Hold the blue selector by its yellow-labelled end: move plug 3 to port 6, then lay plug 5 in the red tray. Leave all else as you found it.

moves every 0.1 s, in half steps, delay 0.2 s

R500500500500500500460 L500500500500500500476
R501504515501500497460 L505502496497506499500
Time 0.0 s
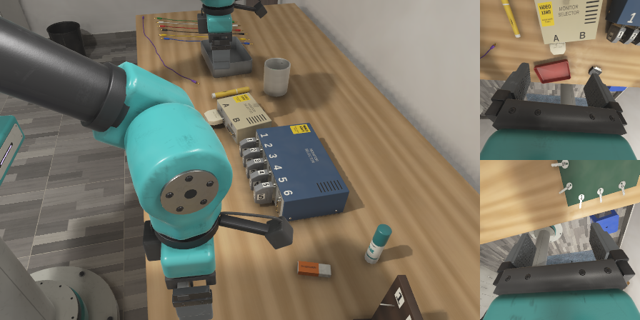C543 R486606309499600500511500401094 L488602453500600500511500401094

R504508537500498494460 L515508488496516499500
R510514564501498489460 L526514476490526497500
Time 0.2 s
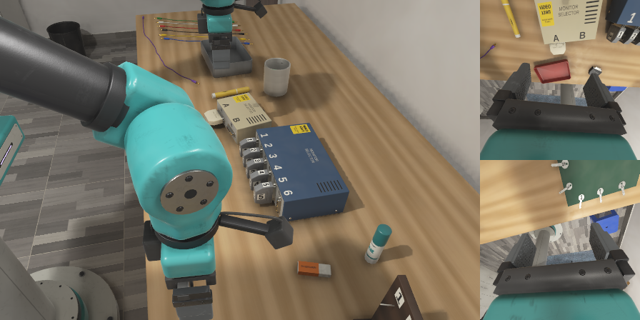C543 R486607309500600500511500401090 L488602453500600500511500401087

R512520589504498486460 L535518467486538496500
R512522602503496484460 L540520463485544494500
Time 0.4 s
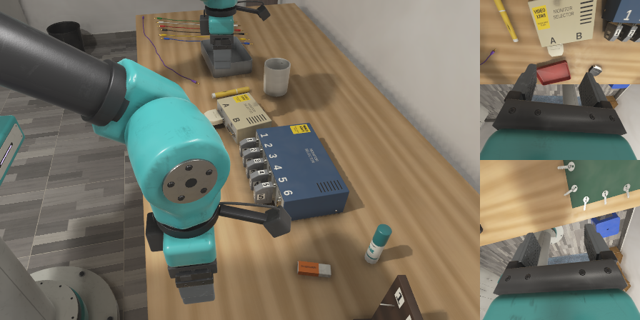C543 R487608317504600501512500401067 L491604450501600496500496400070

R515524605502496482465 L543520460484546491500
R513524605504496482500 L543520458483546489500
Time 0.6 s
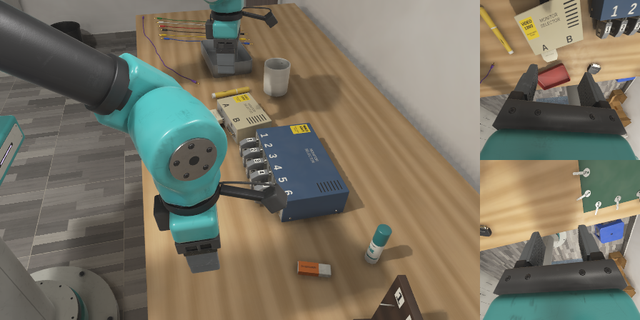C543 R488611328510600502513500401049 L496606446501600490483491402070

R513522605505496483500 L543522458485546488500
R513522605505498483500 L542520456485546486500
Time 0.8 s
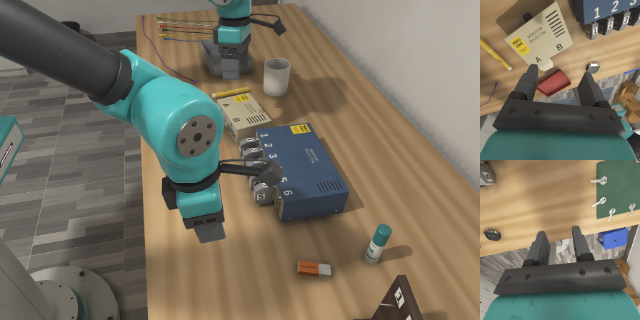C543 R490613339516599503514500401031 L500608442503599483466485407070

R513524605504498482500 L542522456485544482500
R513522604502496482500 L544522455485544480500
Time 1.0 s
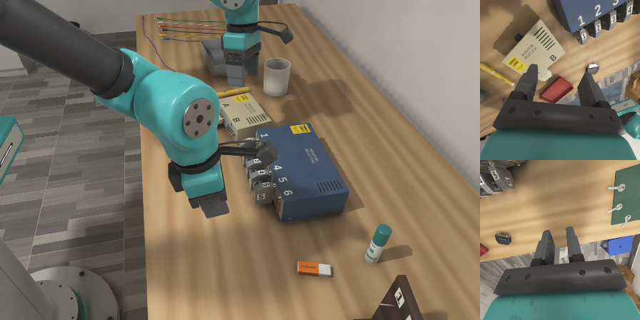C543 R491615348521598504515501401023 L504610438504598479453483413070

R513522605502496482500 L545524453486546479500
R515522605504496482500 L543526453488544479500
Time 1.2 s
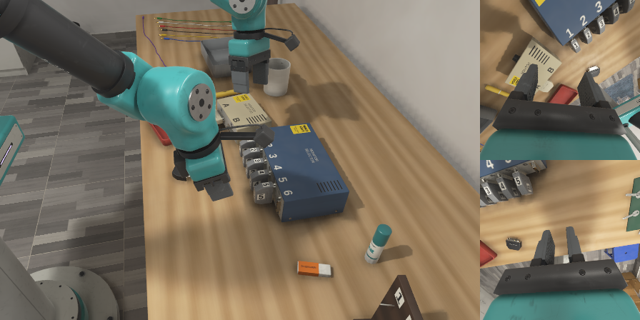C543 R493618362528596505516500401023 L510613432507595471434482427070

R513522604504496482500 L542526451488542477500
R514524601505496483500 L544530451487542475500
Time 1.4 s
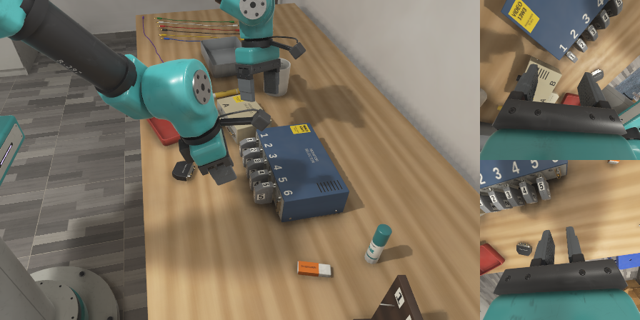C543 R495621373535594506518500402023 L515616426509593465421485440070

R518528593505496483500 L546536450489542474500
R519530572504498486500 L541538458490532478500
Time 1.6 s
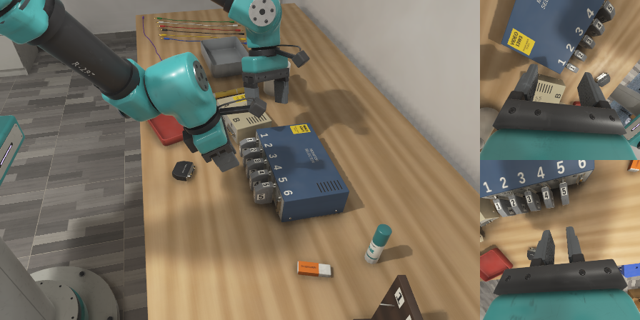C543 R496624385540591508519500402023 L520619421511590459412490454070

R520536546 L529534469493520486500
R521530523 L518524483497510491500
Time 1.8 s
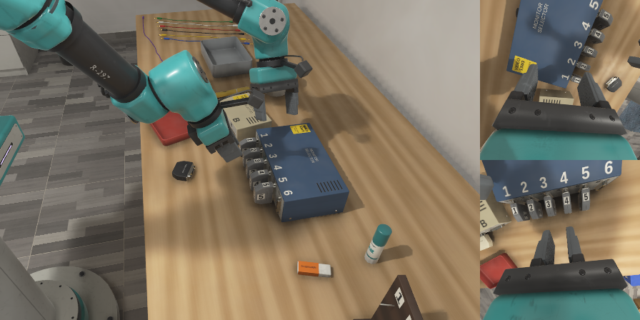C543 R498627393545589509520500402023 L524623416513588454406496467070

R513520508 L509516490
R507510502 L505510496499502498500
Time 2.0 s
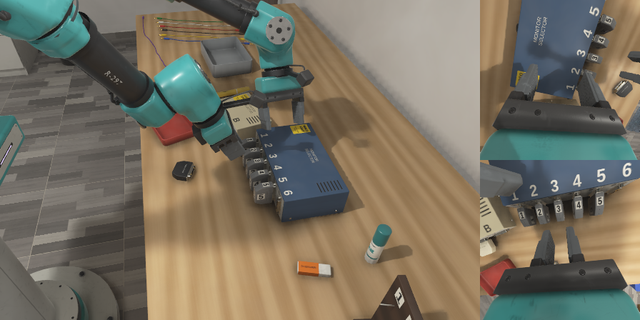C543 R500631396545589509520500402023 L526626414514587452404499471070

R504506499
L503502501
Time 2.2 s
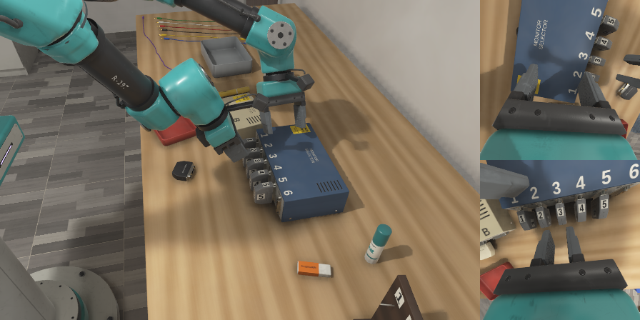C543 R501632396545589509520500402023 L527627413514587452404500472070

R502500499
R502500499499500498500
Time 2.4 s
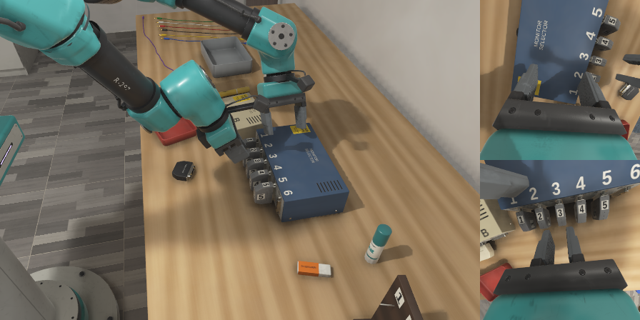C543 R501632396546589509520500402023 L527628413514586452404500472070

R500500500
hold
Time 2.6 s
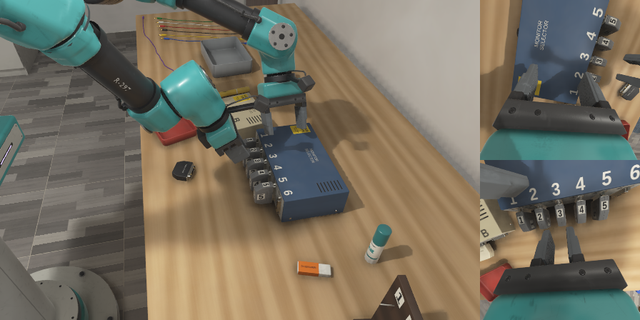C543 R501632396546588509520500402023 L527628414514586452404500472070

hold
R506510500
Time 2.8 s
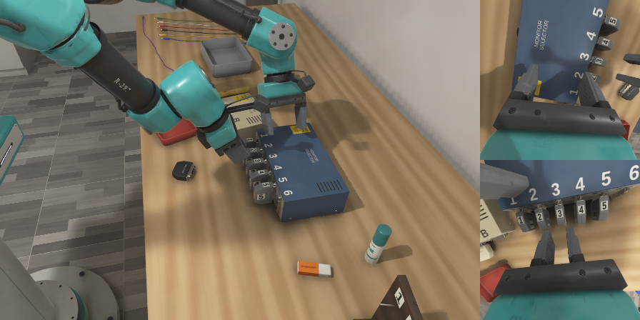C543 R501632396546588509520500402023 L527628414514586452404500472070

R515524499
R521538499 L500510500
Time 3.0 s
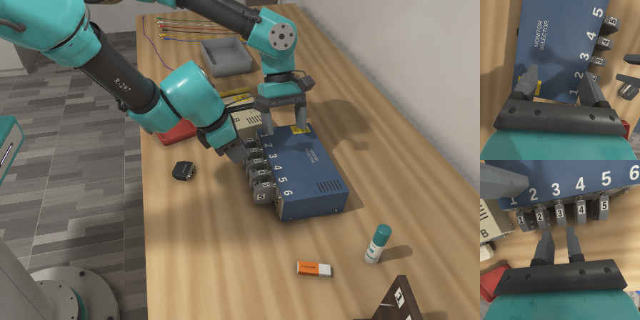C543 R502633396546588509520500402023 L527628414514586452404500472070

R525544500 L500524500
R528548501 L500532500
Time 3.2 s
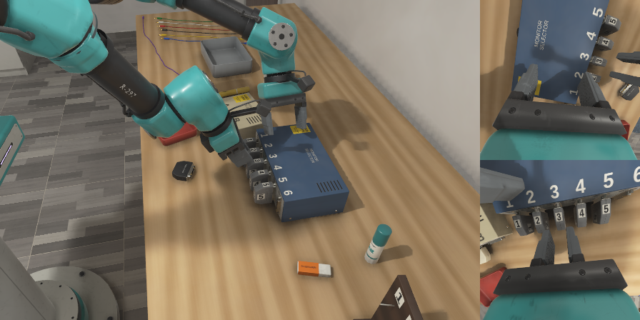C543 R504637396546588509520500402023 L527628413514586452404500472070

R527548503 L499528498501500502500
R521542505 L497524499
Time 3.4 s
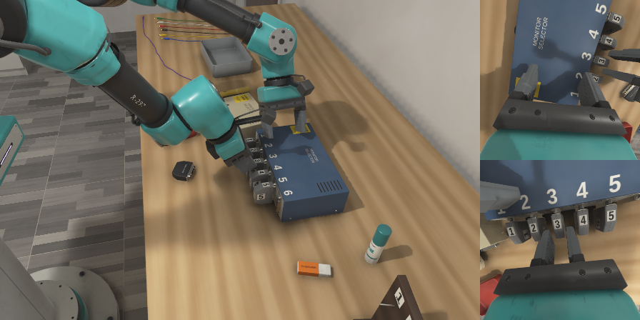C543 R507642396546588509520500402023 L527632413514586452404500472070

R517532505 L495526498
R511520502 L495534498499500503500
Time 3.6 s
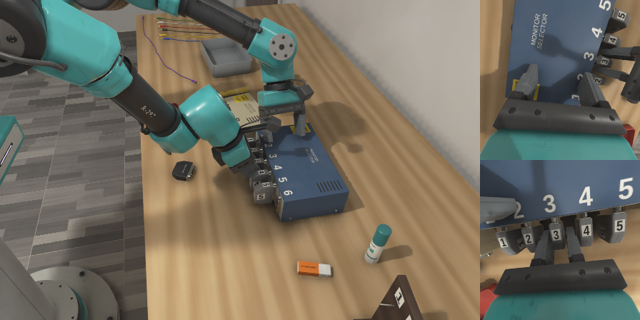C543 R509647397546588509520500402023 L527633413514587452404500472070

R506512500 L495538498
R504506501
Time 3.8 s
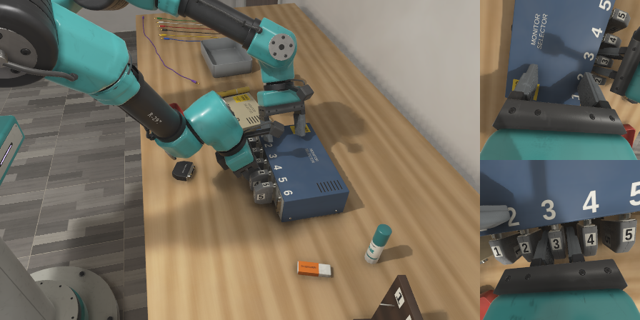C543 R510649397546588509520500402023 L527633413514587452404500472070

R503502501 L495540498
hold
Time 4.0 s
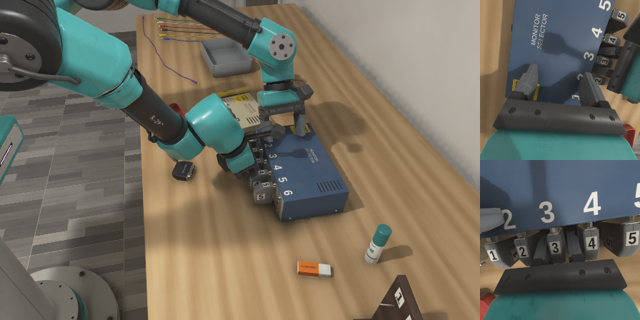C543 R511650397546588509520500402023 L527633413514586452404500472070

R502500499500500500477
hold
hold
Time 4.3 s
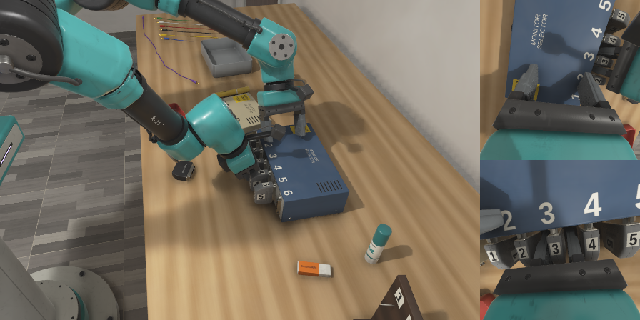C543 R511650397546588509520500402023 L527633413514586452404500472070

hold
hold
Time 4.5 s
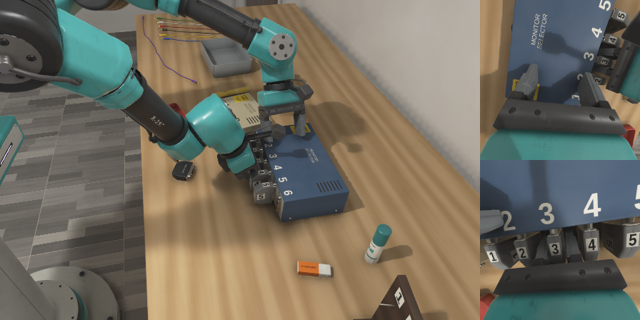C543 R511650397546588509520500402016 L527633413514586452404500472070

R500500500
hold
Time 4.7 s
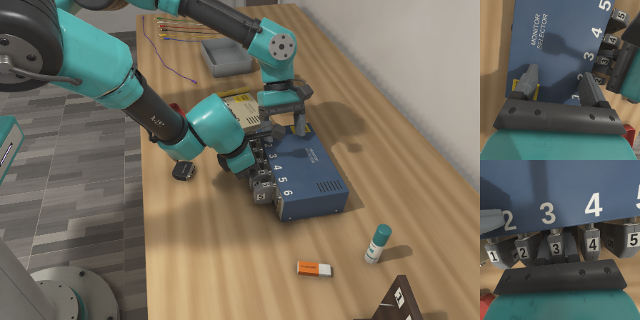C543 R511650397546588509520500402015 L527633413514586452404500472070

hold
R497502499 L494540496
R493502498501500502500
R489502499 L496540495
R485504499 L496540495501498502500
R480504498
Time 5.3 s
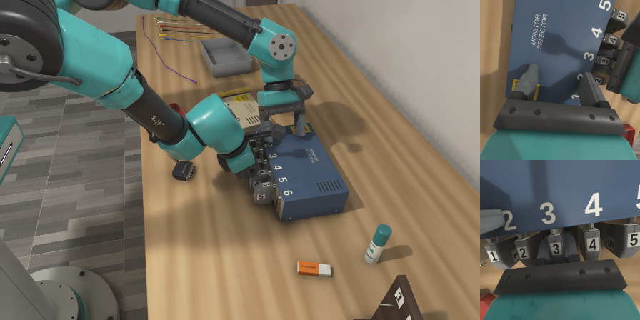C543 R511650397546588509520500402015 L527633413514586452404500472070

R478504497
R480502496 L494540496499500503500
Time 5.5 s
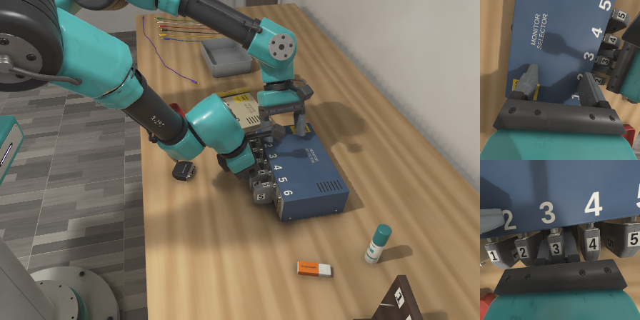C543 R510650397546588509520500402015 L527633413514587452404500471070

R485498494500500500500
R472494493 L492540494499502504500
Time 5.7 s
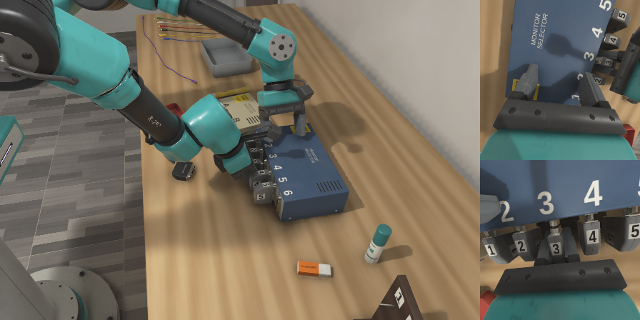C543 R508650397546588509520500402015 L527633413514587452404500471070

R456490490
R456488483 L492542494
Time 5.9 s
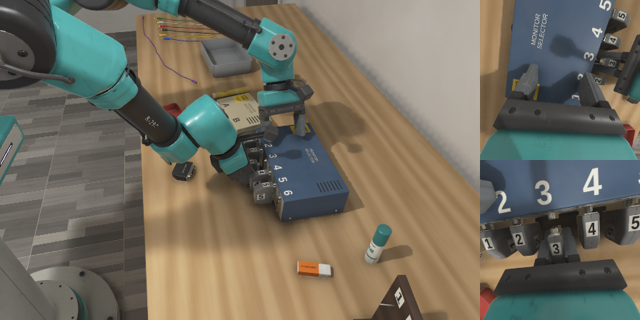C543 R506650396546588509520500402015 L527633413514587452404500471070

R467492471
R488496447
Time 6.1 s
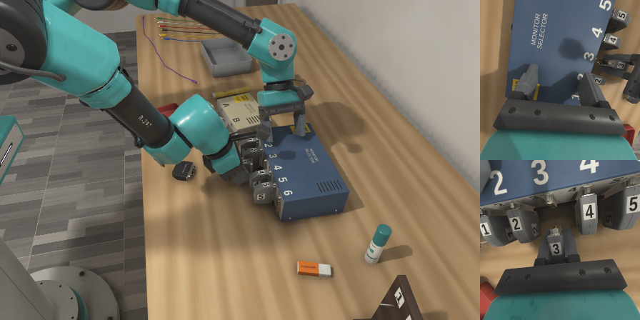C543 R502649395546588509520500402016 L527633413514587452404500472070

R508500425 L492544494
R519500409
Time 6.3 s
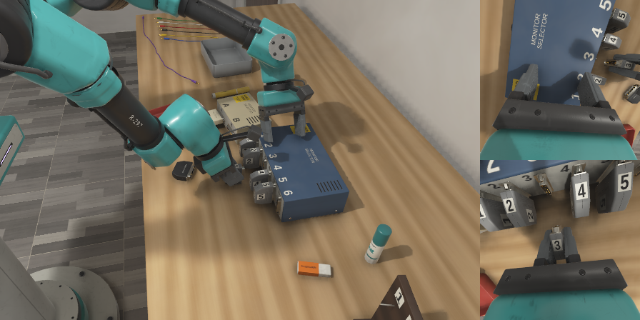C543 R497647391546588509520500402016 L527633413514587452404500472070

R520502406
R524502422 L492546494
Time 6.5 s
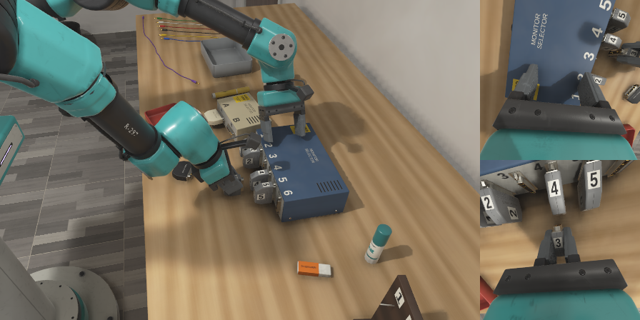C543 R499647382546588509520500402015 L527633413514587452404500472070

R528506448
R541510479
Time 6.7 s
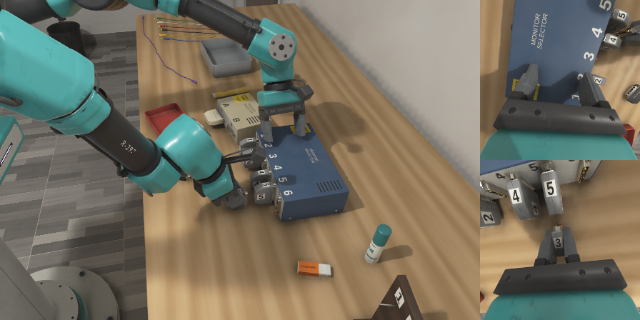C543 R501647372546588509520500402015 L527633413514587452404500472070

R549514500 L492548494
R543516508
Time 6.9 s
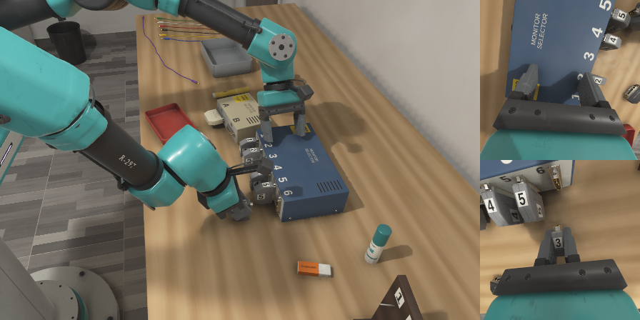C543 R504647367546588510520501402015 L527633413514587452404500472070

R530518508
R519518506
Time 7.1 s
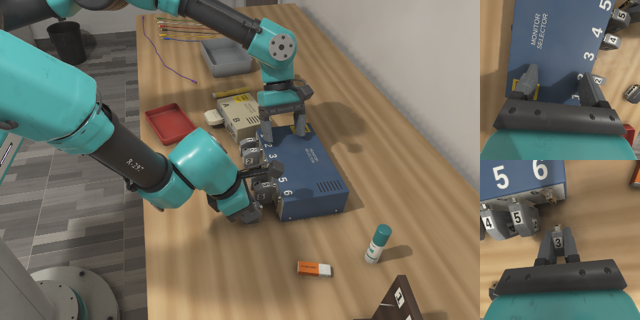C543 R509648367547588510520500402015 L527633413514587452404500472070

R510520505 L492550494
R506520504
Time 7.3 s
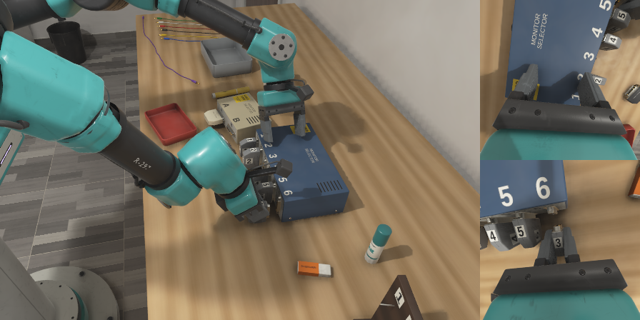C543 R512648368547588510520500402015 L527633413514587452404500472070

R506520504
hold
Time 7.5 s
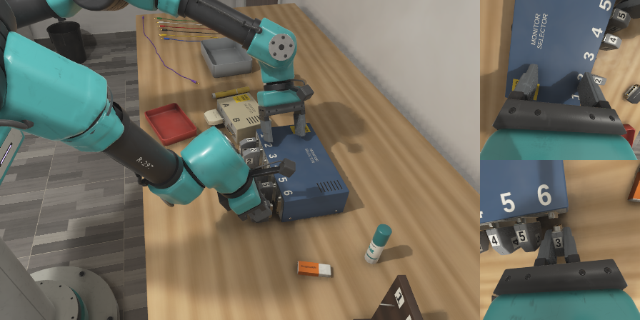C543 R513648368547588510520500402015 L527633413514587452404500472070

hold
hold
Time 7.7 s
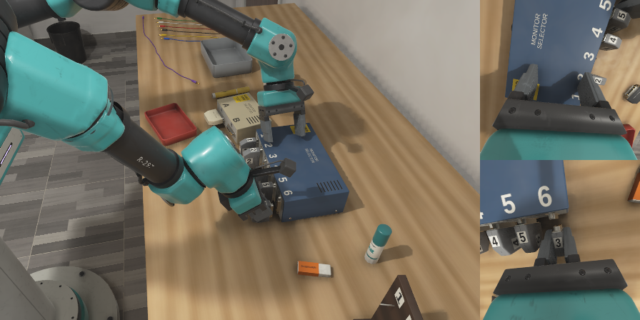C543 R513648368547588510520500402015 L527633413514587452404500472070

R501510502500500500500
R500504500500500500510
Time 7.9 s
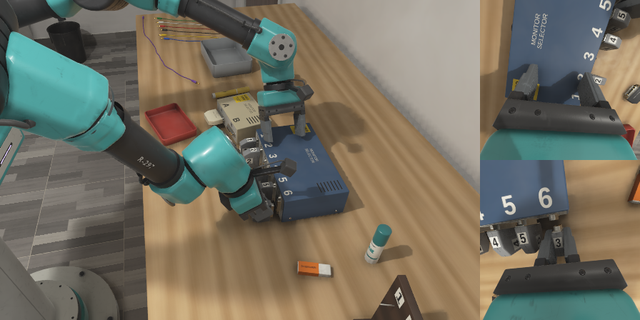C543 R513648368547588509520500402015 L527633413514587452404500472070

R500502500500500500509
hold
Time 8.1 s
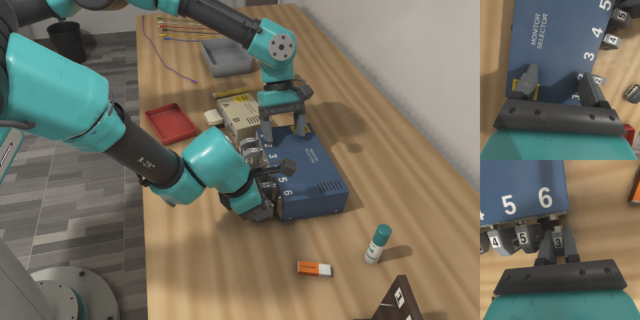C543 R513648368547587510520500402015 L527633413514587452404500472070

hold
hold
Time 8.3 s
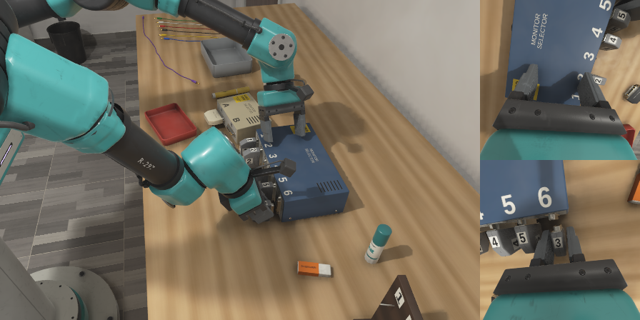C543 R513648368547587510520500402024 L527633413514587452404500472070

R500506500
R500514500499500503500
R500516500
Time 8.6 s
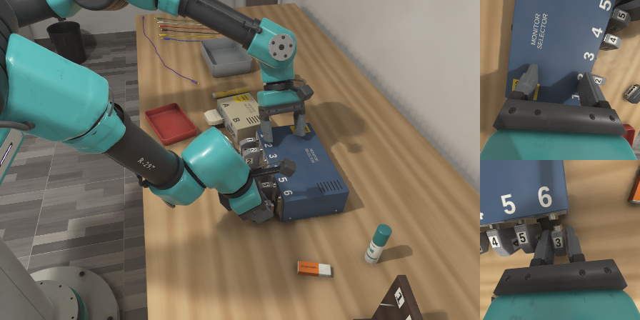C543 R513648368547588510520500402024 L527633413514587452404500472070

R498514501
hold
